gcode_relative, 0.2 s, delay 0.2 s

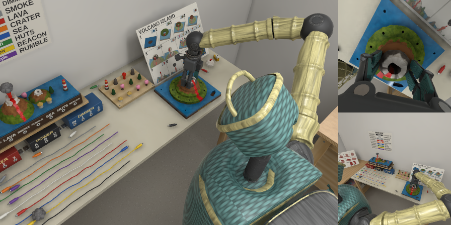R 709 -292 101, -1 1 -100, 50 -87 -1, 72. Base. Camera -184 469 1204, 52 -39 -76, -53 -85 6

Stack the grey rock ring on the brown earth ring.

G91 G1 X0.0 Y0.0 Z0.0 A0.0 B0.0 C0.0 S84.1
